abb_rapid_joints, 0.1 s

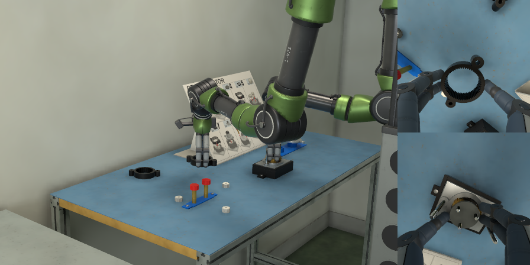R joints -14 -10 107 -38 -84 -109, 426 -203 64, -1 0 -100, -54 84 1, 49, tips 0 -33 145, 12 33 147, -12 33 146. L joints -18 8 89 21 -64 146, 544 34 79, 0 0 -100, 66 -75 0, 63, tips 0 40 145, 12 -40 147, -12 -40 147. Torso joints 768. Base. Camera -541 1368 646, 61 -74 -27, -77 -64 1
T_ROB_R: MoveAbsJ [-14.1,-9.7,106.8,-37.6,-84.4,-109.1], vmax, fine, tool0;
T_ROB_R: g_MoveTo 48.8;
T_ROB_R: Set_thumb [0.0,-32.7,145.0];
T_ROB_R: Set_index [11.5,33.5,146.8];
T_ROB_R: Set_middle [-11.5,32.9,146.4];
T_ROB_L: MoveAbsJ [-18.0,8.3,89.5,21.1,-63.5,145.8], vmax, fine, tool0;
T_ROB_L: g_MoveTo 63.0;
T_ROB_L: Set_thumb [0.0,39.8,145.1];
T_ROB_L: Set_index [11.5,-40.2,146.5];
T_ROB_L: Set_middle [-11.5,-40.3,146.5];
Set_torso [767.8];
Set_base [0.0,0.0,0.0];

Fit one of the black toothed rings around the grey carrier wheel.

T_ROB_R: MoveAbsJ [-14.1,-9.7,107.4,-37.6,-84.9,-109.4], vmax, fine, tool0;
T_ROB_R: g_MoveTo 56.7;
T_ROB_R: Set_thumb [0.0,-37.3,145.0];
T_ROB_R: Set_index [11.5,36.9,146.9];
T_ROB_R: Set_middle [-11.5,37.4,146.4];
T_ROB_L: MoveAbsJ [-19.8,9.1,91.4,26.2,-69.9,137.4], vmax, fine, tool0;
T_ROB_L: g_MoveTo 48.4;
T_ROB_L: Set_thumb [0.0,26.5,143.3];
T_ROB_L: Set_index [11.5,-29.3,145.5];
T_ROB_L: Set_middle [-11.5,-29.4,145.6];
Set_base [0.0,0.1,0.0];
